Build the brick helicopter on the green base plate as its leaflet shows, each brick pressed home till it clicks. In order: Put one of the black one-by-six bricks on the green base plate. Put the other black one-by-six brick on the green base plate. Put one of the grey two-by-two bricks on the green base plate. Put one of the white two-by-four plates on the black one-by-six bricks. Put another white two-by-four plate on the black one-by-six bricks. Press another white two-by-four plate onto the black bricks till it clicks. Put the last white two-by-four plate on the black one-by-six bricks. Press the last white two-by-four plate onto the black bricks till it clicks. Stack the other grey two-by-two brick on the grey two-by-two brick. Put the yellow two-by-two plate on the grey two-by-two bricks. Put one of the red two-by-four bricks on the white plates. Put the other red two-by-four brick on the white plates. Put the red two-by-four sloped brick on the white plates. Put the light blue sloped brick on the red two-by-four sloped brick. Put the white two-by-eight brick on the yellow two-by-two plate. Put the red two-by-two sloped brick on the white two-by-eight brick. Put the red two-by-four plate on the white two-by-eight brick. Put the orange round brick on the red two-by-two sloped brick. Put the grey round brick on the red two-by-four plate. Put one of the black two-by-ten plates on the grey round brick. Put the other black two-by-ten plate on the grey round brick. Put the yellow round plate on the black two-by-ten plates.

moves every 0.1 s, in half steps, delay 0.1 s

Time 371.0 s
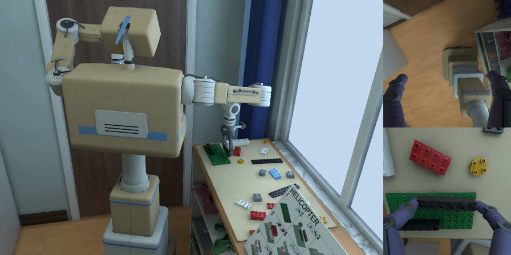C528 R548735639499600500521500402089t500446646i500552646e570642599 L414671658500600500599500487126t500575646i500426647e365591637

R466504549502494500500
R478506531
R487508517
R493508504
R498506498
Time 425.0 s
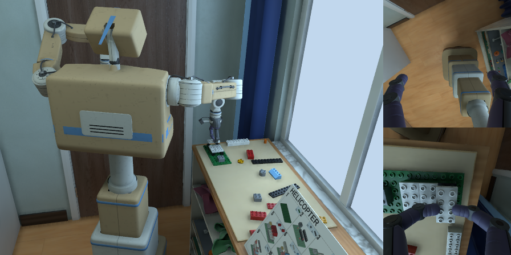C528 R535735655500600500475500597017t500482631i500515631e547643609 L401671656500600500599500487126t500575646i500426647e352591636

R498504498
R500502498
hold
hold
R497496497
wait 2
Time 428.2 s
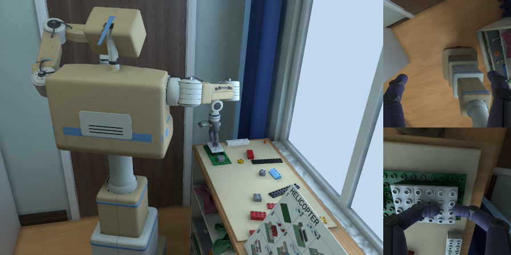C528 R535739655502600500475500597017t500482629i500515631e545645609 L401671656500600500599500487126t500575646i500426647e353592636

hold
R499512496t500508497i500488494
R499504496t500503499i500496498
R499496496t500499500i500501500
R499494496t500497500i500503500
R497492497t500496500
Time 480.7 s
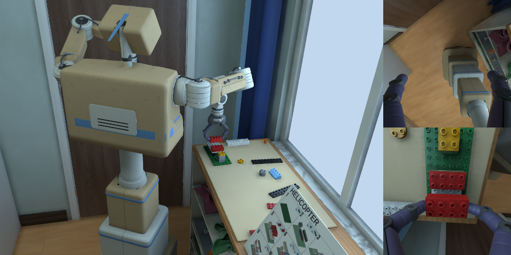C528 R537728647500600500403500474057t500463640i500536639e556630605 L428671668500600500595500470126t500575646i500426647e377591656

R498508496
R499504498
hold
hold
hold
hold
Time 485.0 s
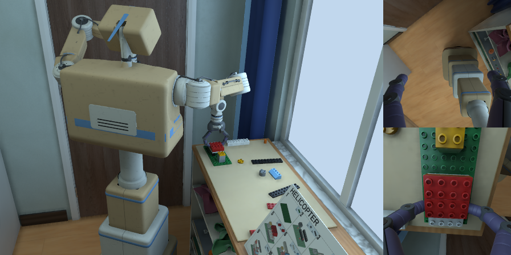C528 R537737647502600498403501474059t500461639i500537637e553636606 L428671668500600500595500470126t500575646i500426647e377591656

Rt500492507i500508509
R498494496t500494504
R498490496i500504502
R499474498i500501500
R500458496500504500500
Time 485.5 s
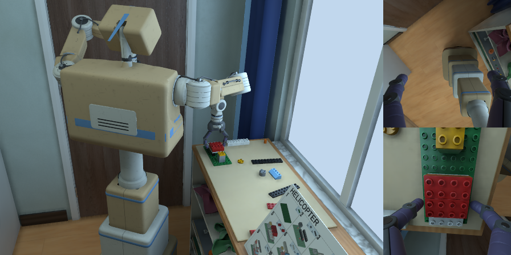C528 R537736646502600498403501474077t500453646i500546647e554635606 L428671667500600500595500470126t500575646i500426647e377591656

R512442476500518500500
R526436452500538500500
R546460422500566500500e563478433
R560490401501586502500
R568506389499596503500
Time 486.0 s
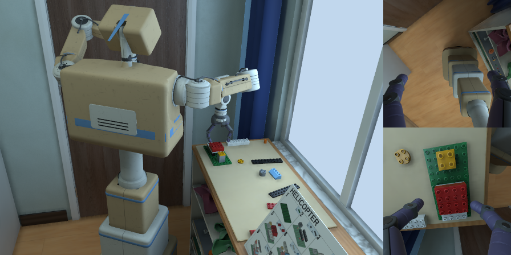C528 R543724638502600499400502501077t500453646i500546647e564629597 L428671668500600500595500470126t500575646i500426647e377591656

R570510388498596501500
R567508390498596501500
R564506393500594500500
R565508391500596500500
R565508391500596500500
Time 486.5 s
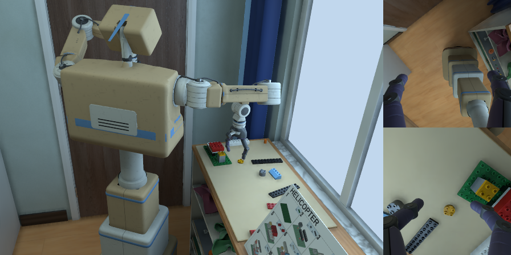C528 R563727606499600499445500583077t500453646i500546647e581631560 L428671667500600500595500470126t500575646i500426647e377591656

R566506392500594500500
R567506390499596498500
R564508393499594498500
R565508391500596500500
R566506392500594500500e476490421
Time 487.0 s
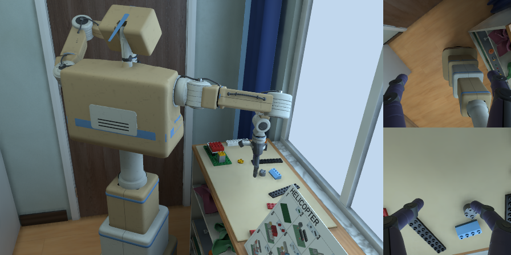C528 R582730578499600500529500596077t500453646i500546647e579628531 L428671667500600500595500470126t500575646i500426647e377591656

R566506392499594498500e476496432
R567506392499596498500e476496443
R566506392499594498500e478496457
R564506393499592498500e484498468
R561506397499590498500e489504479
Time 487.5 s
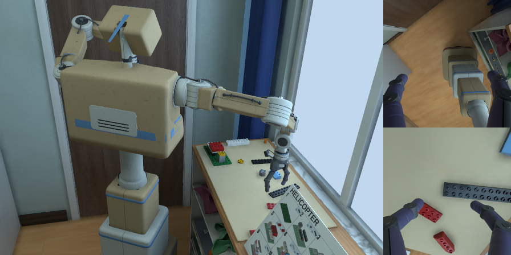C528 R598732553499600500588501547077t500453646i500546647e574627518 L428671667500600500595500470126t500575646i500426647e377591656

R558506404499584498500
R549504421499572498500
R541502431499560498500
R530500448499546498500
R521500463499532498500
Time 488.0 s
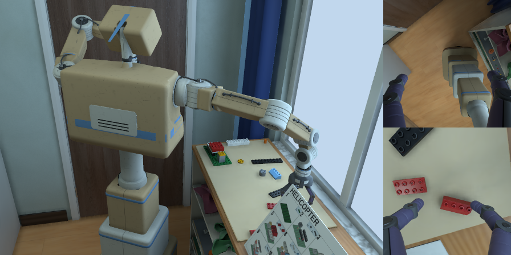C528 R613734530499600500597501477077t500453646i500546647e573629516 L429671667500600500595500470126t500575646i500426647e377591656

R513498475499520498500
R504496488499510498500
R498496496
hold
hold
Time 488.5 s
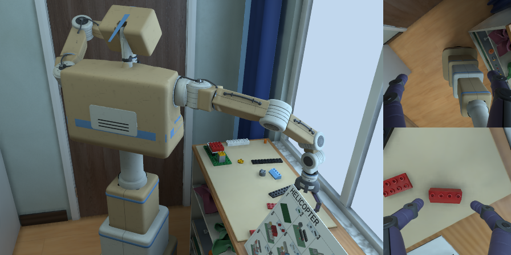C528 R617735524500600500592500460077t500453646i500546647e574629517 L428671667500600500595500470126t500575646i500426647e376591656

hold
hold
R494498500
hold
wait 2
R496510500
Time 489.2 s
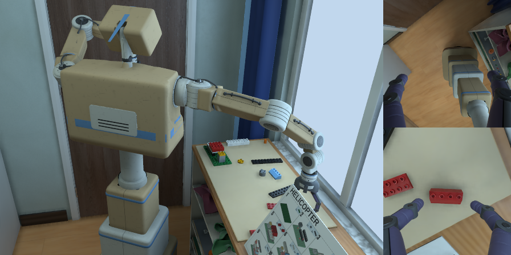C528 R617735524500600500592500460077t500453646i500546647e573629517 L428671667500600500595500470126t500575646i500426647e377591656

R496524500
R496530500
R496526500
R497518499
R495510498
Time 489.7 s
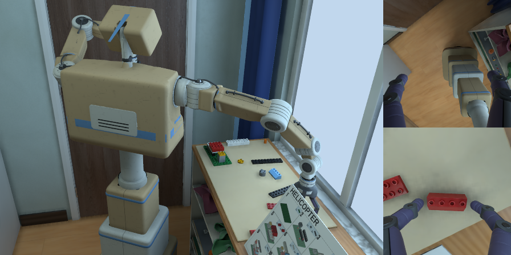C528 R616742524500600500592500460077t500453646i500546647e575631521 L429671667500600500595500470126t500575646i500426647e377591656

hold
R496498500
hold
hold
Rt500504497i500495497
hold
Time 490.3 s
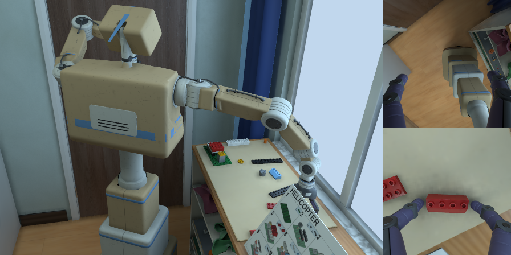C528 R616743524500600500592500460070t500456644i500543644e576631523 L429671667500600500595500470126t500575646i500426647e377591656

Rt500505496i500493494
Rt500505494i500495494
Rt500506493i500495494
Rt500504494i500496494
Rt500505501i500492500
Rt500514501i500477497
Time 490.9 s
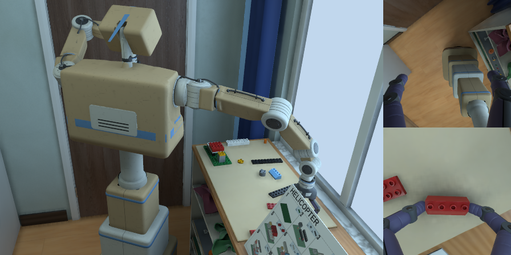C528 R616743524500600500592500460060t500461637i500538637e576631523 L428671667500600500595500470126t500575646i500426647e376591656

Rt500525497i500465491
Rt500529492i500462486
R497492499t500529488i500464483
R494476502
R488460512500492500500
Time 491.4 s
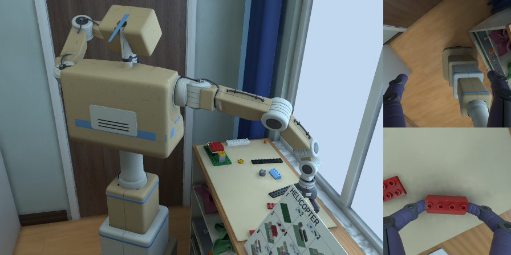C528 R616742525500600500592500460057t500462641i500535639e576631521 L429671667500600500595500470126t500575646i500426647e377591656

R468460542500462500500
R447468576500432500500
R434476601500414500500
R433484608498410501500
R431488609499408503500
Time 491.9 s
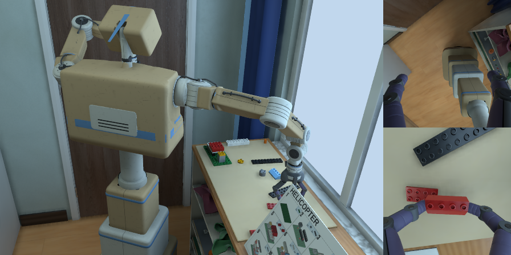C528 R605735542501600500600499509057t500463640i500536639e573626516 L428671667500600500595500470126t500575646i500426647e377591656

R430488612501406502500
R430486607501408502500
R430486607501408502500
R429486610500408500500
R431488609500410500500
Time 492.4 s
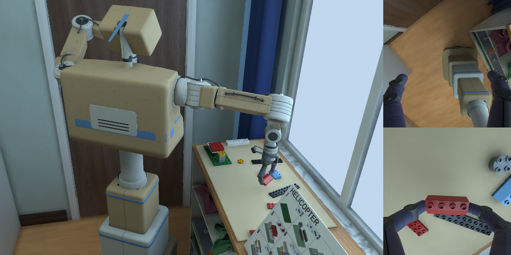C528 R587732571500600500558500582057t500463640i500536639e578628527 L428671667500600500595500470126t500575646i500426647e377591656

R430488612500408500500
R431486609501408502500e511514610
R431486609501406502500
R433486608500408500500
R430488607500408500500
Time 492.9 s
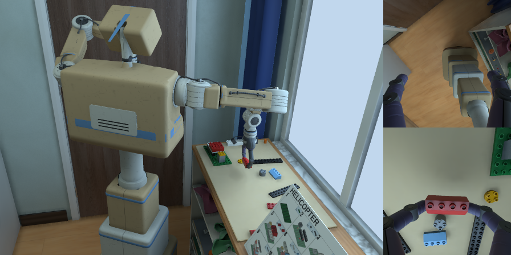C528 R567730603500600500468500595057t500463640i500536639e581632559 L428671667500600500595500470126t500575646i500426647e377591656

R430486607500410500500
R430486607500410500500
R430486607500408500500e449492621
R431486609502408499500
R433486604502412499500
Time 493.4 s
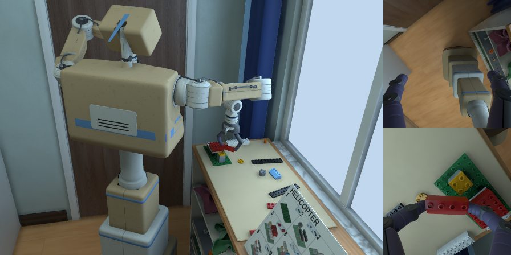C528 R551727629500600500411500545057t500463640i500536639e572632584 L428671667500600500595500470126t500575646i500426647e377591656

R437488593502418499500
R447490581502430499500
R456496566502442499500
R466504549502456499500
R479512528502474499500
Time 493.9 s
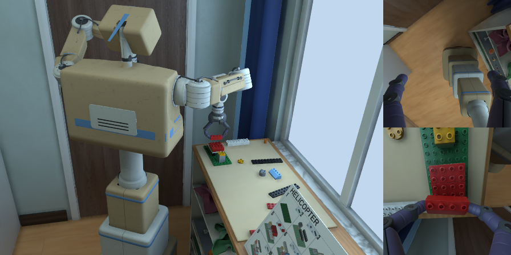C528 R536726652500600500402500482057t500463640i500536639e555630606 L428671668500600500595500470126t500575646i500426647e377591656

R493516509502490499500
R497514499
R500508496500500500500
R500504496
hold
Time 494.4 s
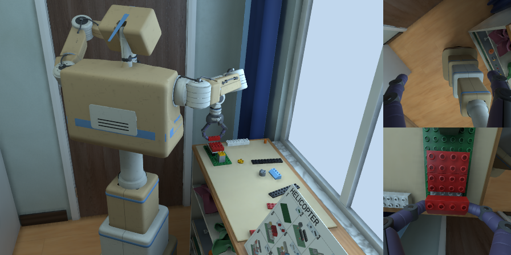C528 R535730654500600500403500474057t500463640i500536639e550633609 L428671667500600500595500470126t500575646i500426647e377591656

hold
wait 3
R500496496
hold
R500498496
hold
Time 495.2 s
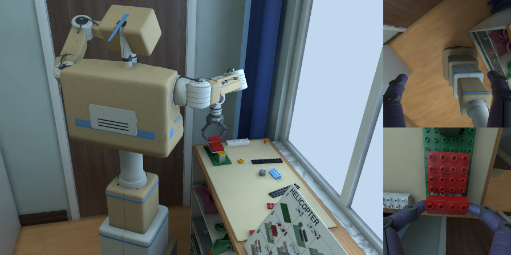C528 R535730654500600500403500475057t500463640i500536639e550633609 L428671667500600500595500470126t500575646i500426647e377591656

hold
R499498498497500497500
R499498498494500496500
R497504499
R498512496
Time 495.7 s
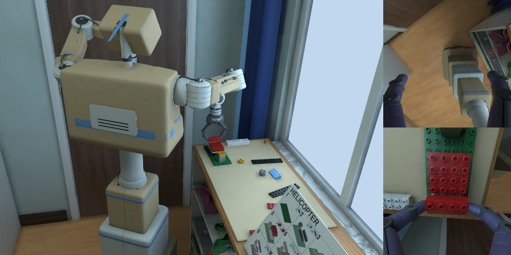C528 R535730654501600498403501475057t500463640i500536639e548633611 L428671667500600500595500470126t500575646i500426647e377591656

R500514494
R500512494
R500508496
R498506496
R498504496
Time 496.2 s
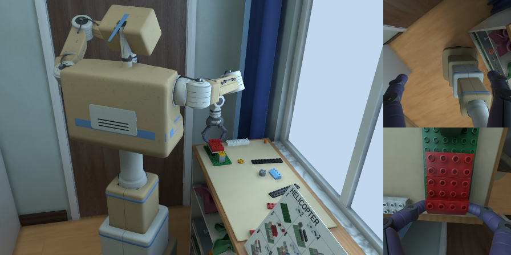C528 R536734654502600497403501474057t500463640i500536639e547636611 L428671667500600500595500470126t500575646i500426647e377591656

R498502496
R498502496
R497502497
hold
hold
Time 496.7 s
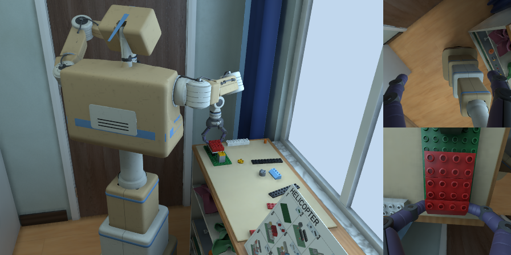C528 R535735653502600497403501475057t500463640i500536638e547637611 L428671667500600500595500470126t500575646i500426647e377591656

R499496498
R499494498
R497494497
R497494497
R497496497
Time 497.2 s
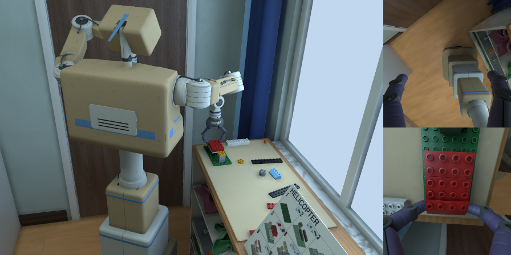C528 R535735654502600497403501475057t500462640i500535638e547636611 L428671668500600500595500470126t500575646i500426647e377591656

R498500496
R498502496
Ri500464485
R499500498
hold
hold
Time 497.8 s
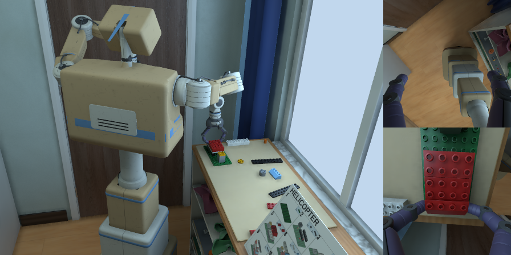C528 R535736654502600497403501474057t500463640i500536638e547637611 L428671667500600500595500470126t500575646i500426647e377591656

R498504496
R498510496
R498514496
R498518496
R498522496
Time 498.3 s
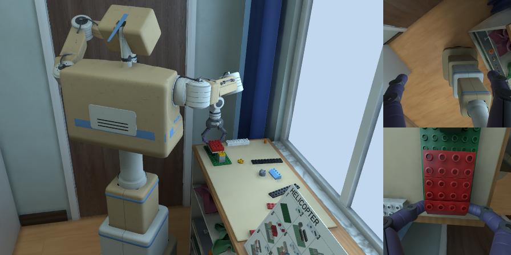C528 R535736654502600498403501475057t500463639i500536638e546637611 L428671667500600500595500470126t500575646i500426647e377591656

R499520498
hold
R498518496
hold
hold
R498506496t500520495i500472492
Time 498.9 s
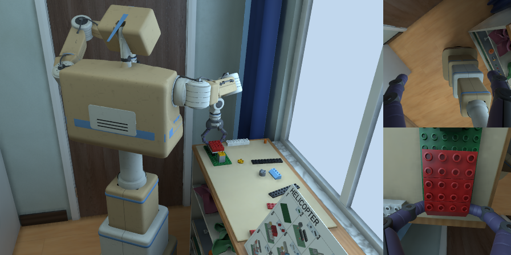C528 R535737654502600498403501475056t500463638i500536636e545638611 L428671667500600500595500470126t500575646i500426647e377591656

R498496496t500507499i500489499
R499494498t500500501i500501502
Rt500499503i500503505
Rt500498506i500504508
R498496494t500494507i500508509
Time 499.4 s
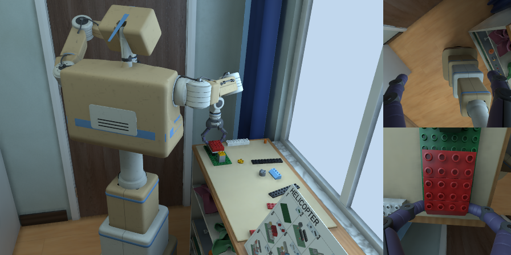C528 R535737654502600497403501475061t500460640i500538638e546638611 L428671668500600500595500470126t500575646i500426647e377591656

R498494494t500493505
R498490496t500496502
R498476496t500498500i500501500
R502456495500498500500e507468501
R516432482500488500500
